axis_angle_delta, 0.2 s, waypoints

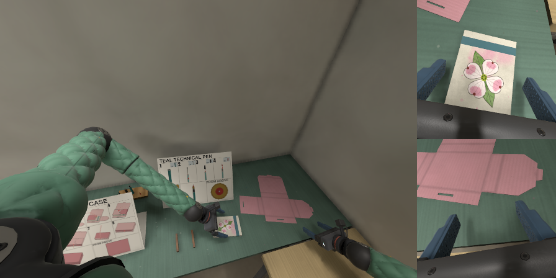R 624 -351 67, 62 45 -64, 59 -81 0, 80. L 508 74 45, 27 -65 -71, -92 -38 0, 110. Base. Camera 144 25 909, 73 25 -64, 33 -94 0

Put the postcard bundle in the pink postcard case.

right position: -0.1 0.0 0.1; rotation: -0.02 -0.98 0.20 0.1
left position: 0.0 -0.1 -0.2; rotation: 0.15 -0.64 0.76 0.2
base: 0.0 0.0 0.0
